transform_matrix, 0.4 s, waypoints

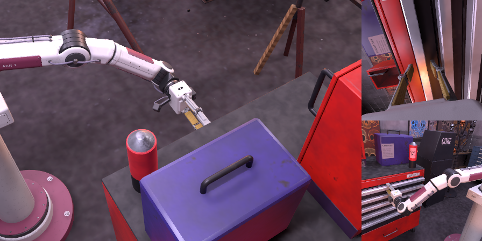R 663 -476 833, 0 -100 0, 0 0 -100, 53. Camera 117 -1153 2061, 33 49 -81, 84 -54 2
matrix: -1.000 -0.001 0.000 0.663 0.000 0.001 -1.000 -0.476 0.001 -1.000 -0.001 0.833; gripper: 0.053

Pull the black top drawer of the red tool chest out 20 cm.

matrix: -1.000 -0.001 -0.005 0.663 0.005 -0.001 -1.000 -0.480 0.001 -1.000 0.001 0.833; gripper: 0.000
